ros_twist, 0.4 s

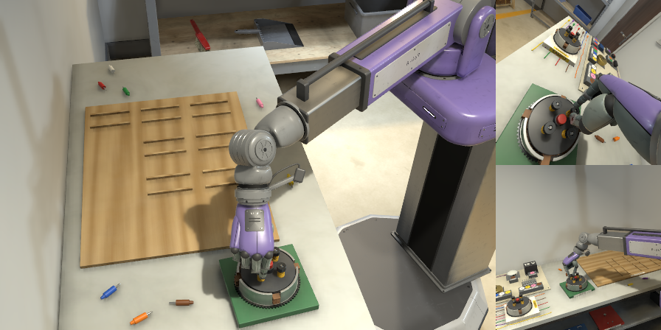R 664 288 952, -1 -1 -100, 42 91 -1, 0, tips 14 34 121, 17 60 122, 7 33 70, -8 29 64, -17 31 57. Base. Camera 997 915 1847, -32 -67 -67, -90 43 0

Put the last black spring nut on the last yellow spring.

twist: {linear: {x: 0.000, y: 0.001, z: 0.001}, angular: {x: 0.01, y: 0.00, z: -2.05}}
gripper: {position: 0.000}
thumb: {thumb_x: 0.000, thumb_y: 0.000, thumb_z: 0.000}
index: {index_x: 0.000, index_y: 0.000, index_z: 0.000}
middle: {middle_x: 0.000, middle_y: 0.000, middle_z: 0.000}
ring: {ring_x: 0.000, ring_y: 0.000, ring_z: 0.000}
little: {little_x: 0.000, little_y: 0.000, little_z: 0.000}
cmd_vel: {linear: {x: 0.000, y: 0.000}, angular: {z: 0.000}}
